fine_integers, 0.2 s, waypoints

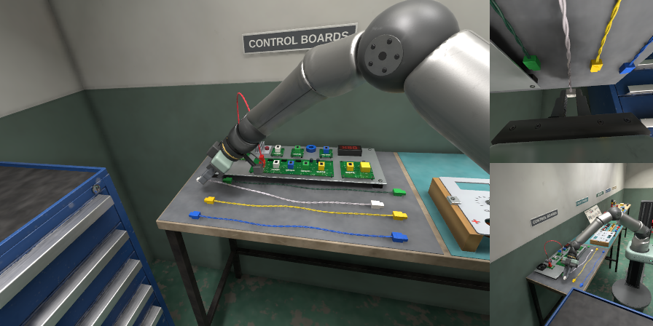R 690 -393 52, 72 2 -70, -3 100 0, 17. Base. Camera 384 162 438, 27 -83 -49, -96 -25 -10
69048,-39314,5177,-295,23419,138,1679,0,0,0

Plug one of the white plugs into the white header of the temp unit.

68588,-39366,6576,-168,23389,158,0,-7,0,0
